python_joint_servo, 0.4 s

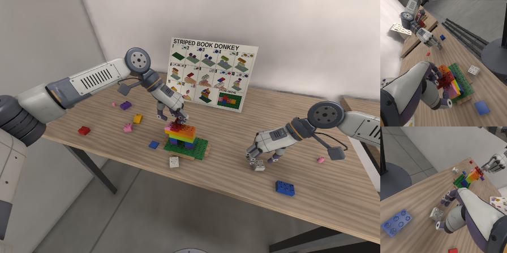R joints 87 78 -95 119 116 -59 -57, 403 -255 793, 0 0 -100, 5 100 0, 48, tips 15 15 124, 23 78 125, 6 79 125, -10 40 66, -21 39 60. L joints 87 31 -81 84 118 -78 -59, 527 47 865, 0 0 -100, 36 93 0, 24, tips 16 -20 106, 16 -73 108, 6 -44 70, -10 -41 61, -22 -40 56. Torso joints 533. Base. Head -2 46. Camera 130 -2 1246, 70 -2 -71, -3 -100 0
right.servo_j([1.523, 1.363, -1.666, 2.069, 2.028, -1.037, -0.991])
right.gripper.move(0.048)
right.move_thumb(0.015, 0.015, 0.124)
right.move_index(0.023, 0.078, 0.125)
right.move_middle(0.006, 0.079, 0.125)
right.move_ring(-0.010, 0.040, 0.066)
right.move_little(-0.021, 0.039, 0.060)
left.servo_j([1.514, 0.532, -1.407, 1.467, 2.059, -1.355, -1.033])
left.gripper.move(0.024)
left.move_thumb(0.016, -0.020, 0.106)
left.move_index(0.016, -0.073, 0.108)
left.move_middle(0.006, -0.044, 0.070)
left.move_ring(-0.010, -0.041, 0.061)
left.move_little(-0.022, -0.040, 0.056)
torso.move(0.533)
base.move(0.000, 0.000, 0.000)
head.move(-0.034, 0.796)

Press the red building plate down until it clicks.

right.servo_j([1.522, 1.360, -1.666, 2.066, 2.028, -1.038, -0.990])
right.gripper.move(0.049)
right.move_thumb(0.015, 0.014, 0.124)
right.move_ring(-0.010, 0.040, 0.065)
left.servo_j([1.487, 0.540, -1.407, 1.449, 2.048, -1.355, -1.065])
left.move_middle(0.006, -0.044, 0.074)
left.move_ring(-0.010, -0.041, 0.065)
left.move_little(-0.021, -0.039, 0.059)
